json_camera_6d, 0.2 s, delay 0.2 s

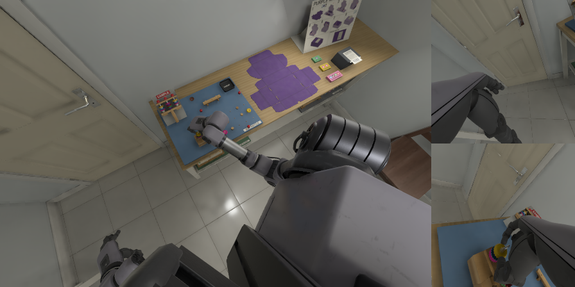R -92 -56 830, 0 31 95, -91 -39 13, 14, tips 15 25 109, 22 64 110, 5 44 68, -11 41 61, -27 39 55. L -347 392 602, 0 32 95, 86 49 -16, 96, tips 15 12 123, 26 -105 124, 5 -106 125, -16 -106 122, -40 -102 103. Base. Camera 1710, 0 -32 -95
{"right": {"position": [-0.092, -0.056, 0.830], "rotation": [-0.411, 0.865, -0.287, -0.912, -0.390, 0.128], "gripper": 0.014, "thumb": [0.015, 0.025, 0.109], "index": [0.022, 0.064, 0.110], "middle": [0.005, 0.044, 0.068], "ring": [-0.011, 0.041, 0.061], "little": [-0.027, 0.039, 0.055]}, "left": {"position": [-0.347, 0.392, 0.602], "rotation": [0.514, -0.814, 0.270, 0.858, 0.488, -0.162], "gripper": 0.096, "thumb": [0.015, 0.012, 0.123], "index": [0.026, -0.105, 0.124], "middle": [0.005, -0.106, 0.125], "ring": [-0.016, -0.106, 0.122], "little": [-0.040, -0.102, 0.103]}, "base": [0.000, 0.000, 0.000]}

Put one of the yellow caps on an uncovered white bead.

{"right": {"position": [-0.092, -0.056, 0.830], "rotation": [-0.411, 0.865, -0.287, -0.912, -0.391, 0.128], "gripper": 0.025, "thumb": [0.015, 0.019, 0.109], "index": [0.023, 0.073, 0.110], "middle": [0.005, 0.044, 0.072], "ring": [-0.011, 0.040, 0.064], "little": [-0.027, 0.038, 0.058]}, "left": {"position": [-0.347, 0.392, 0.602], "rotation": [0.514, -0.814, 0.270, 0.858, 0.488, -0.162], "gripper": 0.096, "thumb": [0.015, 0.012, 0.123], "index": [0.026, -0.105, 0.124], "middle": [0.005, -0.106, 0.125], "ring": [-0.016, -0.106, 0.122], "little": [-0.040, -0.102, 0.103]}, "base": [0.000, 0.000, 0.000]}
